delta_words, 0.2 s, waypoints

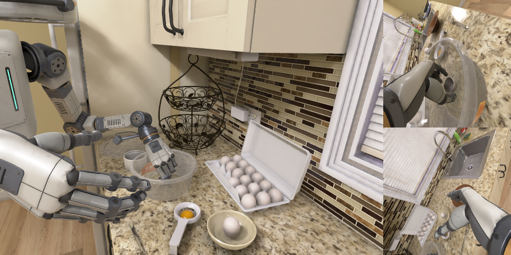R -100 157 287, 58 28 77, 69 34 -64, 96, tips 15 -12 123, 21 106 124, 4 106 125, -13 107 122, -28 104 102. L -77 446 697, 32 94 8, -40 5 92, 35, tips 15 -12 125, 15 -82 125, 6 -44 74, -10 -40 66, -22 -39 60. Camera 477, 1 34 94, 100 -3 0

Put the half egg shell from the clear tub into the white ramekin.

R right 0 L right 0 close 8t500494500i500506500m500500500r500500500l500500500
